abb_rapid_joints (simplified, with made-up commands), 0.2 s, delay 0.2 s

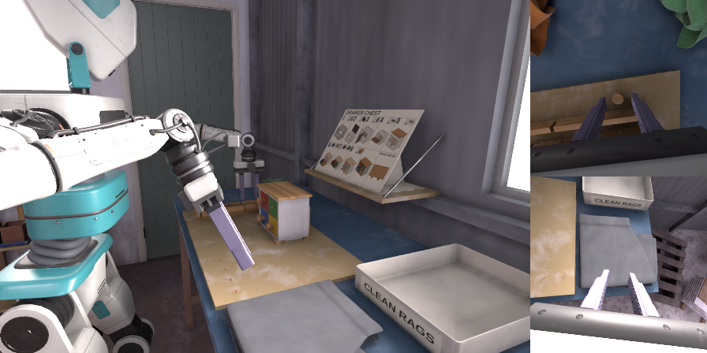R joints 62 78 -56 129 64 -87 -134, 451 -362 183, 45 -14 -88, 1 -99 15, 40. L joints 83 53 -94 62 91 -80 -70, 547 448 54, 0 0 -100, 98 20 0, 52. Torso joints 368. Base. Camera 411 -871 448, 15 96 -22, 99 -16 0
T_ROB_R: MoveAbsJ [62.3,77.8,-55.8,129.2,64.4,-87.2,-134.1], v10, fine, tool0;
T_ROB_R: g_MoveTo 40.3;
T_ROB_L: MoveAbsJ [82.9,52.8,-93.6,61.8,90.7,-79.7,-69.6], v10, fine, tool0;
T_ROB_L: g_MoveTo 52.0;
Set_torso [367.7];
Set_base [0.0,0.0,0.0];

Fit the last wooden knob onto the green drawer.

T_ROB_R: MoveAbsJ [62.2,77.8,-55.8,129.3,64.3,-87.2,-134.0], v10, fine, tool0;
T_ROB_L: MoveAbsJ [81.0,52.2,-93.6,61.1,90.2,-78.1,-69.3], v50, fine, tool0;
T_ROB_L: g_MoveTo 20.0;
Set_base [0.0,0.1,0.0];
